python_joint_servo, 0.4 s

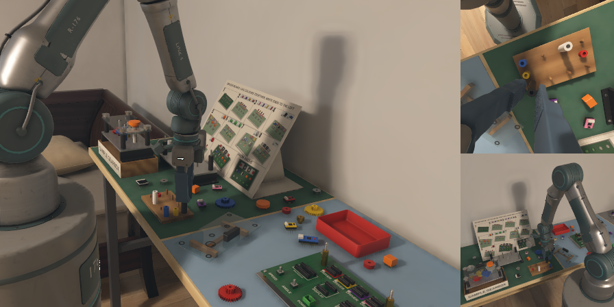R joints -39 32 128 0 19 51, 352 259 856, 0 0 -100, 20 98 0, 21. Torso joints 199. Base. Camera 355 -786 1363, 10 93 -35, 100 -9 5
arm.servo_j([-0.680, 0.564, 2.242, -0.005, 0.335, 0.890])
arm.gripper.move(0.021)
torso.move(0.199)
base.move(0.000, 0.000, 0.000)

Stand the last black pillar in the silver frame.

arm.servo_j([-0.679, 0.597, 2.240, -0.005, 0.303, 0.889])
